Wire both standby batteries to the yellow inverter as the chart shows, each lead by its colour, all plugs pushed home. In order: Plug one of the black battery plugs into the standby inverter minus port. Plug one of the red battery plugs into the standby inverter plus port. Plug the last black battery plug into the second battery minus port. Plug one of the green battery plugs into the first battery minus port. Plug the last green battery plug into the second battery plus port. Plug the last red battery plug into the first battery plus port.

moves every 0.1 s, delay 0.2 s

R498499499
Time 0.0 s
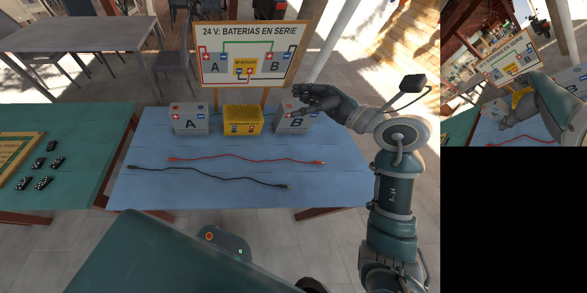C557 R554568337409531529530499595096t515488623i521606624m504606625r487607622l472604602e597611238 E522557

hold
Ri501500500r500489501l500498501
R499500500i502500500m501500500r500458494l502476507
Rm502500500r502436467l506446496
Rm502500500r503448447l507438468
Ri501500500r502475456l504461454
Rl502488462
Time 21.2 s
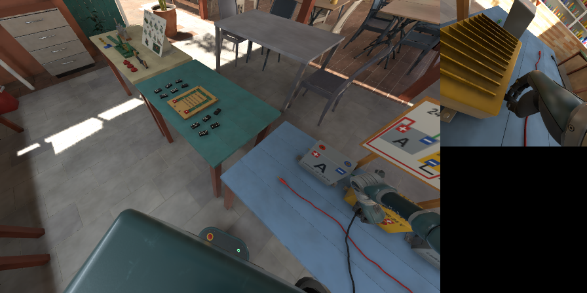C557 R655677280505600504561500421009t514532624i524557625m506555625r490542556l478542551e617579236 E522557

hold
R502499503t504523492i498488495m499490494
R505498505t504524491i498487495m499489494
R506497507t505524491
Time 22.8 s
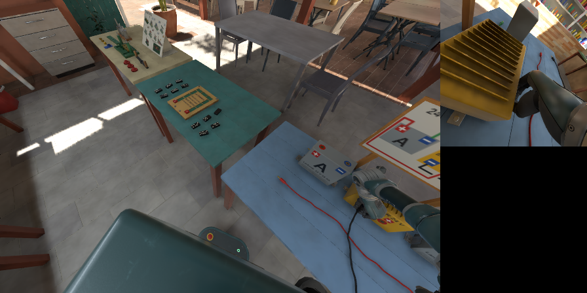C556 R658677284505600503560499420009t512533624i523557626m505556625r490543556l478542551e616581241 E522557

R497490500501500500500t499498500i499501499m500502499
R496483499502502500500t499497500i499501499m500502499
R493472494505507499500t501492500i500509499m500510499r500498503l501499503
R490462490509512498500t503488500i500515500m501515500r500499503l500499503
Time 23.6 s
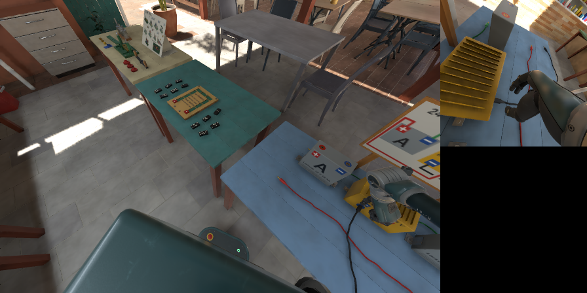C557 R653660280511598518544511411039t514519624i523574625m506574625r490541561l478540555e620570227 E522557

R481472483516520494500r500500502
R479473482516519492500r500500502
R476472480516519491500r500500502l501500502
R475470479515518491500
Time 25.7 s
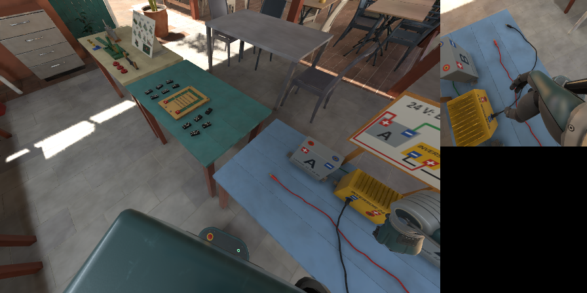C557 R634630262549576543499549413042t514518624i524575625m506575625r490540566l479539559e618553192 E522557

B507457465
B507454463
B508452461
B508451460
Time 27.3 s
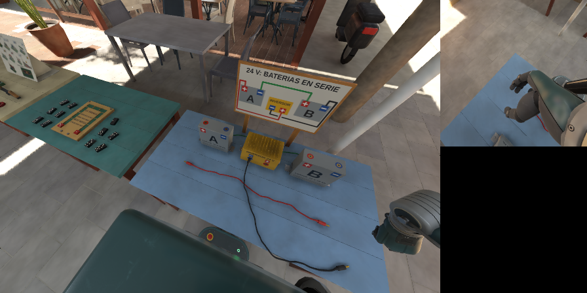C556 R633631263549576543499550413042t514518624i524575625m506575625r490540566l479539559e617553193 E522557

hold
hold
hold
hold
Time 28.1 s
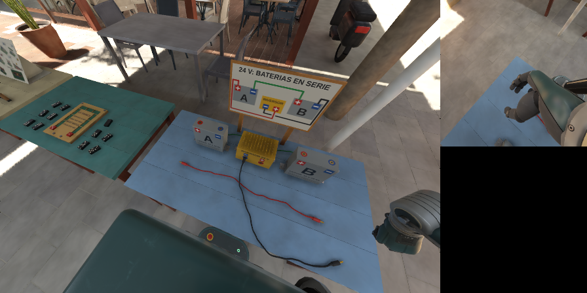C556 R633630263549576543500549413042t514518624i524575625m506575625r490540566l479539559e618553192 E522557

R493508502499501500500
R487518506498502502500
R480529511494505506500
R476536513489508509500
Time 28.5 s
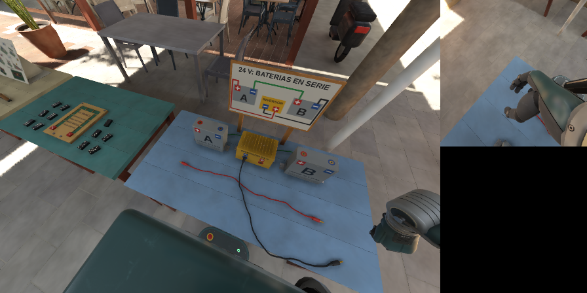C556 R632633263549577542498549413042t514518624i524575625m506575625r490540566l479539559e618554193 E522557

R476538514486510512500
R477536514484510515500
R479535513484510517500
R479535512486510518500
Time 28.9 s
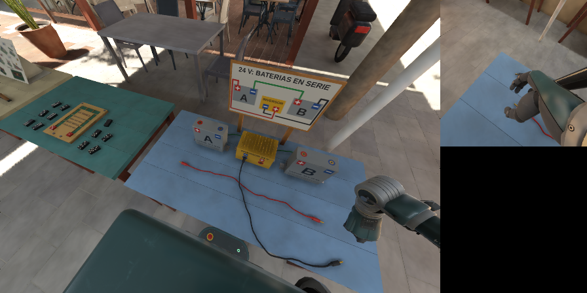C557 R623648268541589523482532407042t514518624i524575625m506575625r490540566l479539559e621564209 E522557

R478537512487510518500
R478538512489508517500
R481536510492505513500
R485530508496503508500
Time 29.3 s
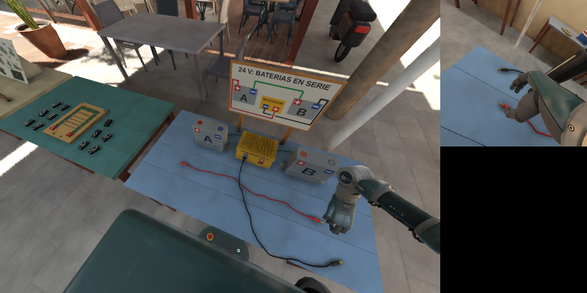C557 R613665273517599498463505407042t514518624i524575625m506575625r490540566l479539559e619576227 E522557

R489522504498502504500
R493515502
R497507500
hold
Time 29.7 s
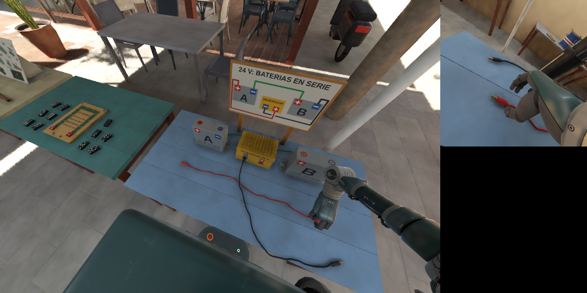C557 R607676275506599491459494409042t514518624i524575625m506575625r490540566l479539559e614585237 E522557

hold
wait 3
R500503500t501502500i500498500m500498500
R500507500t501504500i500496500m500496500
R500511499
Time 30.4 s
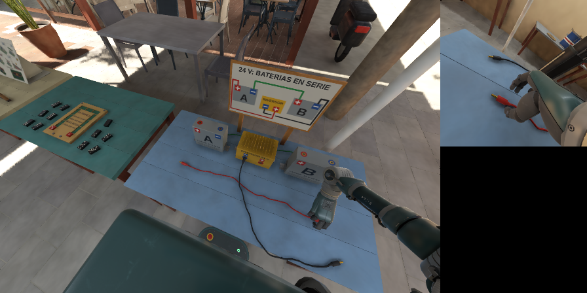C557 R607678275506599492459495409042t514518624i524575625m506575625r490540566l479539559e613586238 E522557

R500512499t500504500i500496500m500496500
R500512500t500503500i500496500m500496500
R499509500t500503500i500496500m500496500
R499506499t500503500i500496500m500496500
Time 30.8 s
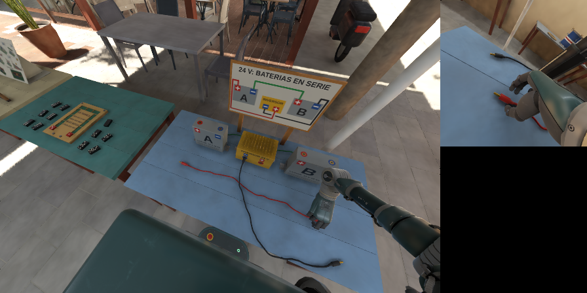C557 R607682275506599492459495409034t515522624i524571625m506571625r490540566l479539559e612589239 E522557

R499503499t500503500i500496500m500496500
Rt500503500i500496500m500496500
R499500500t500503500i500496500m500496500
Rt500503500i500496500m500496500
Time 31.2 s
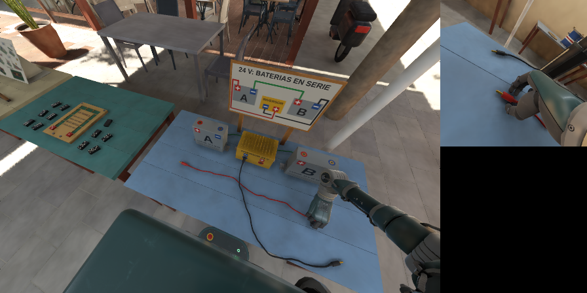C557 R608685275506599492459495409026t515525624i524566625m506566625r490540566l479539559e611590240 E522557

Rt500503500i500496500m500496500
Rt500504500i500496500m500496500
Ri500496500m500496500
Rt500504500i500496500m500496500
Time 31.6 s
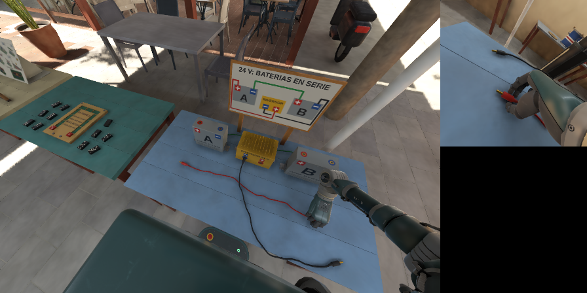C557 R608685276506599492459495409018t515529624i524561625m506561625r490540566l479539559e611590240 E522557

Rt500499500i500501500m500496500
Rm500496500
Rt500504499i499498499m500499499
Rt501512497i499494498m500498498r500500498l500500499
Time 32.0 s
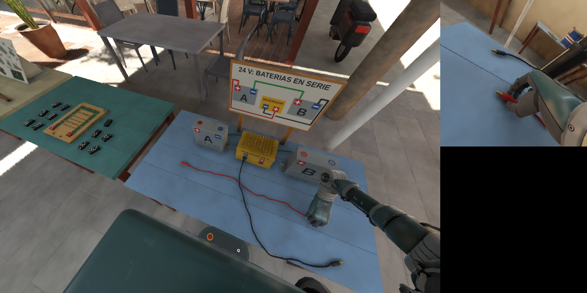C557 R608685276506599492459495409012t515531624i524559626m506557625r490540566l479539559e611590240 E522557

Rr500500497l501500497
Rt501511497i499494499m500496498
R498498499t501512497m500494498r500500497
Rt501513496i498492498r500500497l500500498
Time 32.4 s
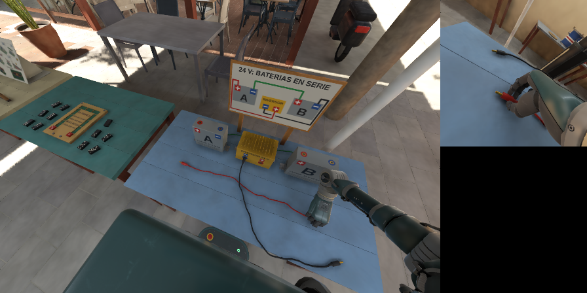C557 R608685276506599492459495409010t515532624i524558625m506557625r490540564l479539558e611590240 E522557

Rt501514496m499493497l500500498
Ri499491497r500500497l500500498
R499499500t501515496i499491497l500501498
R498490501t502516495m500493497r500501497l500501498e503493501
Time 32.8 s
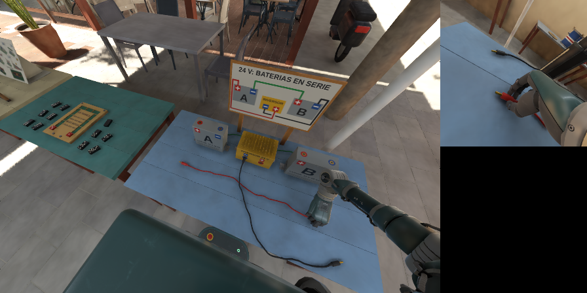C557 R607685275506599492459495409009t515533624i523558626m506556625r490540561l479539555e611590240 E522557

R495479502500499500500l500501498
R487466508500496500500r500501498l500501498
R476457513500493500500t502517494r500501498
R464458520501487500500t502518494i498490496m499492496l500501499
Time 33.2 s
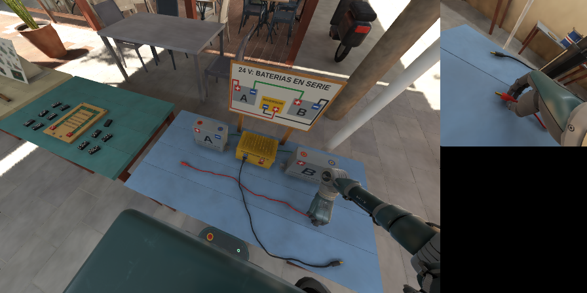C557 R607681276506599492460495409009t515533624i524557626m506556625r490541558l478541553e612588240 E522557

R455466525501482500500t502519493m499491496r500501499
R451478527500477500500r499502499
R451487527500474500500e484498543
R455494524501472500500e483491546
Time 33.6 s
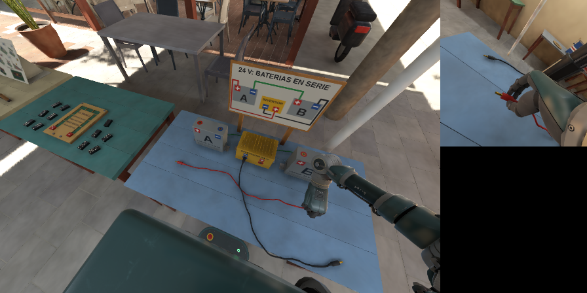C557 R593665284507600494477496403008t515533624i524557625m506556625r490542556l478542551e613583244 E522557

R461498522501472500500e481490544
R464502519501472500500e478491541
R467503518501472500500e476492538
R469504517501472501500
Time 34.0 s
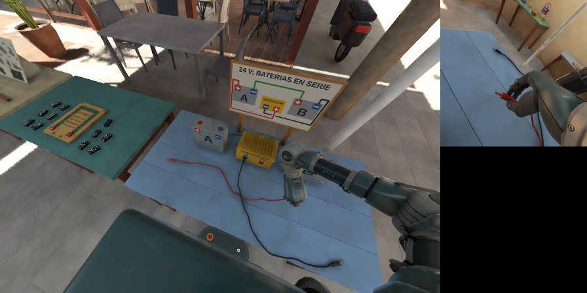C557 R575661294509600498516497401008t515533624i524557625m506556625r489543556l478542551e606581262 E522557

R471506517501472501500
R472508517501472501500
R472509518501472500500
R472512518501472500500
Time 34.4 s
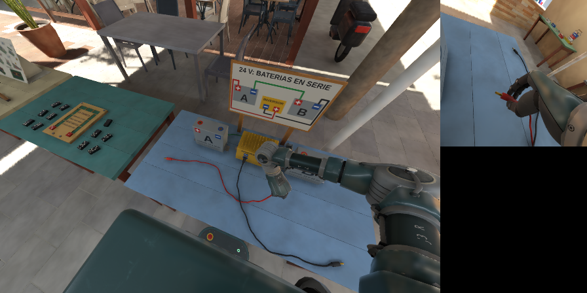C557 R562663302508600503555498417008t515533624i524557625m506556625r489543556l478542551e596579276 E522557

R473515519500473501500
R476518519500477501500
R481519518501482501500e479512509
R488518514501489500500t503519494i497489496e484513504
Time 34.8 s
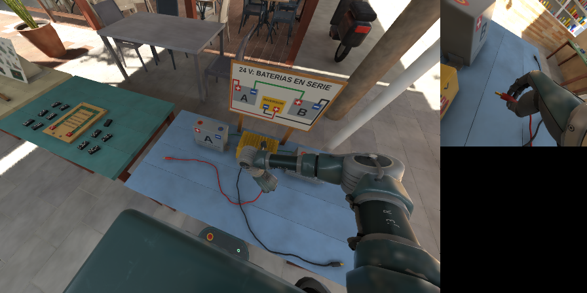C557 R551669310505600507584499446008t515533624i524557625m506556625r489543556l478542551e585581284 E522557

R494515510501494500500
R498509505
hold
hold
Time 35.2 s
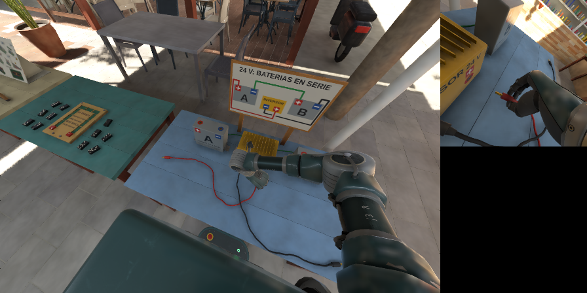C557 R546676317503600508593500462008t515533624i523557625m506556625r489543556l478542551e578586287 E522557

hold
hold
hold
hold
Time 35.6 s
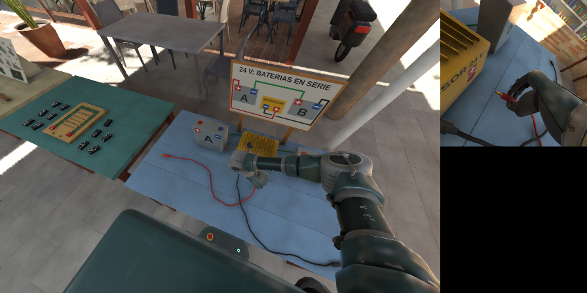C557 R546677317503600508593500463008t515533624i523557626m506556625r489543556l478542551e578586287 E522557

R502499506500501500500
R505499513500503500500
R506499518501504500500
R507499519501504500500
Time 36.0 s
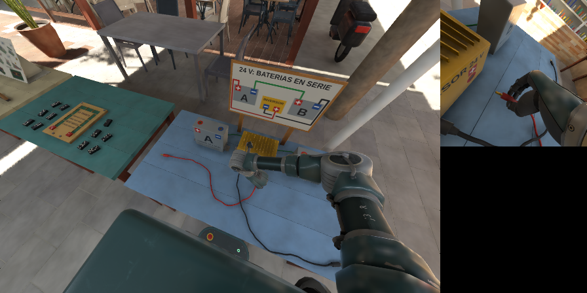C557 R546677318503600508593500462008t515533624i523557626m506556625r489543556l478542551e577586287 E522557

R507499518
R506499516501501499500
R504499512
R502499509
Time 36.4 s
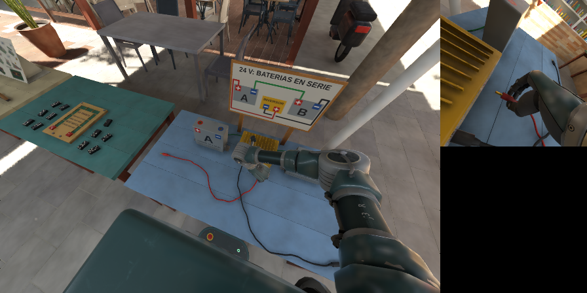C557 R549677326503600509591501458008t515533624i523557626m506556625r489543556l478542551e576585288 E522557

R501499504
hold
hold
R500500502
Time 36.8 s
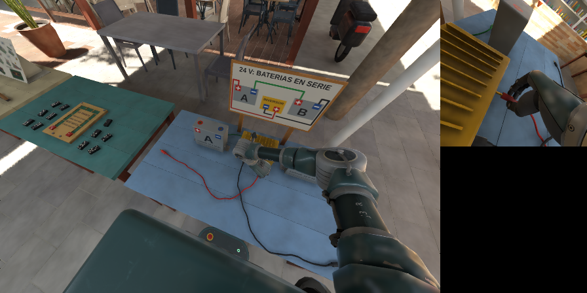C557 R551677330504599510591501457008t515533624i523557626m506556625r489543556l478542551e574585289 E522557

R501500504500499500500
R501500505
R502499505
R501499505
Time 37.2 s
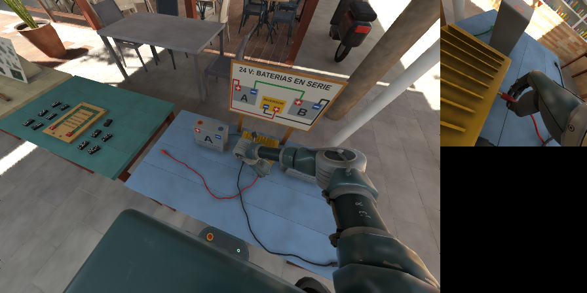C557 R551677331504599510591501458008t515533624i523557626m506556625r489543556l478542551e574585289 E522557

R500499504
R500500503
hold
hold
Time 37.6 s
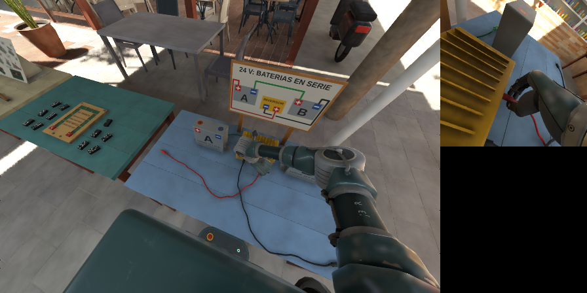C557 R552677333504599510591501458008t515533624i523557625m506556625r489543556l478542551e573585290 E522557

hold
R500499503t504523491i498487495m500490495
R501499506t504524490i498486494
R502498509m499489494
R502498510
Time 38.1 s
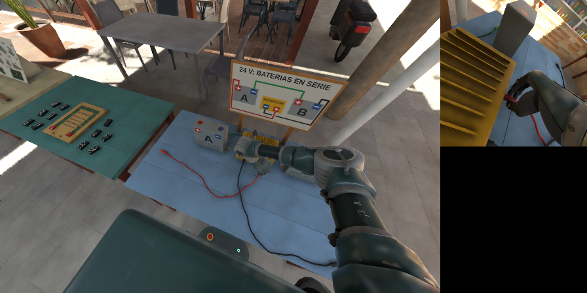C557 R553677334504599509591501458008t515533624i523557625m506556625r489543556l478542551e573585290 E522557

R502498511
R502498512
R501498512
R501498511
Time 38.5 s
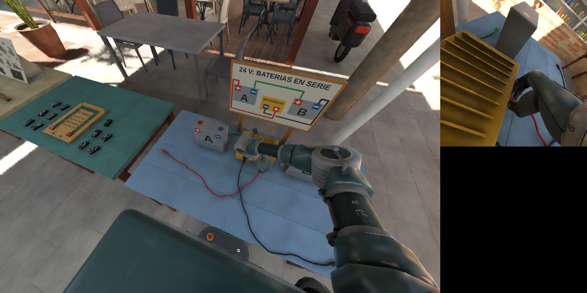C557 R554677337504600509591500458008t514533624i524557625m505555625r489543556l478542551e572585291 E522557

Rt504524490i497487495
hold
hold
R500497504t503512496i499493497m501494497
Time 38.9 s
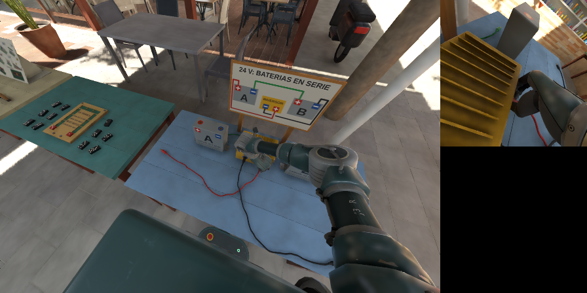C556 R554677339503600508591500458008t513534623i523558626m505556625r489543556l478542551e570585293 E522557

R499497499t500499500i501499500m500499500
R499497499i501500500m500501500
R499496499t500498500i500501500
R499491498t500498500i500501499m500501499
R501484494500502500500t500497500i500502499m500502499
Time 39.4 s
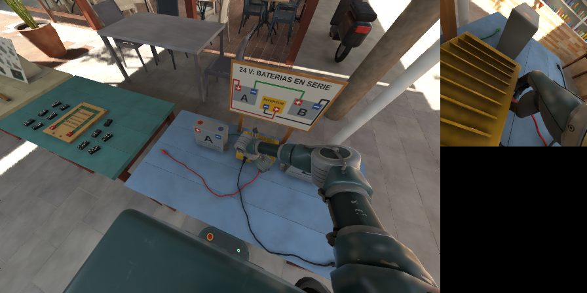C557 R553677337504600509591500458011t513533624i524559626m505558626r489543556l478542551e571585291 E522557

R507476483500505500500t501492501i500509500m500510500r500498504l501498502
R514470471500509500500t502487500i500514500m501515500r500499503l500499503
R521472458499514499500t502489500i500513500m501514500r500498507l501498506
R525478451499518499500t501493500m501508500r500500504l500500504
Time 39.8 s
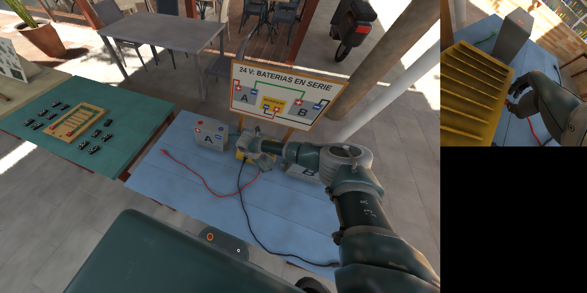C557 R555670334504599510589501455017t513529624i524562625m505562625r490543556l478541551e577581289 E522557

R528484447499521499500r500500504l500500502
R529488446499523499500r500500502l500500502e537488470
R530492445498523499500r500500502e534486469
R530495445498522499500r500500502e533490464
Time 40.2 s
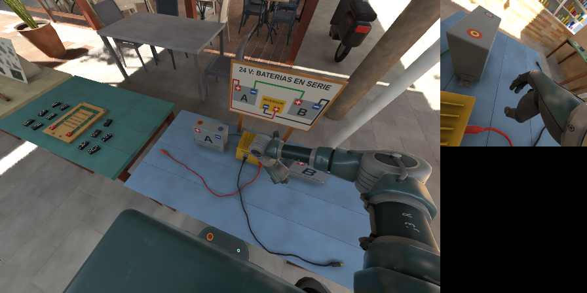C557 R565661315507599508576500435041t515518624i524575625m506575625r490541563l478540557e594576280 E522557

R530498445498521499500l501500501
R530499445498519499500r500499501l501500501
R530501445499517500500
R530503445499516500500r500499501l500499501
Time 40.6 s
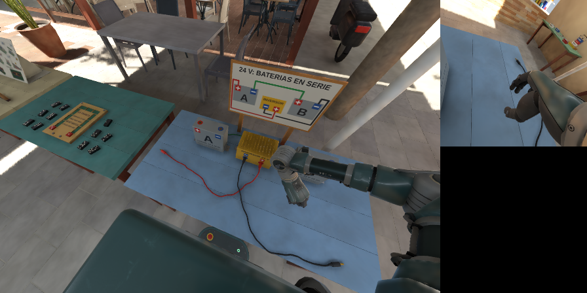C557 R578658292510599503552498414042t515518624i524575625m506575625r490541565l478540558e608571264 E522557

R530506445499514499500
R530508446499512499500
R530510447499510500500
R529512447499508500500
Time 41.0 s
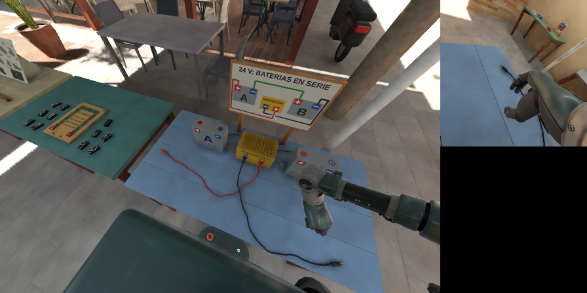C557 R592660269511599500530497405042t515518624i524575625m506575625r490540566l478539560e618569242 E522557

R528517448499506500500
R526520453499504500500
R521523462
R515523473500501499500
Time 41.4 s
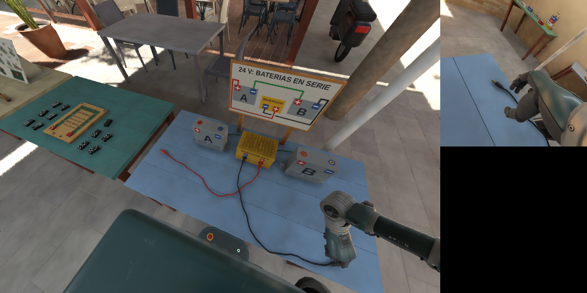C556 R604665247510599498518496402042t515518624i524575625m506575625r490540566l478539560e622566222 E522557

R508520485
R503515493
R500508498500500500500
R499502499
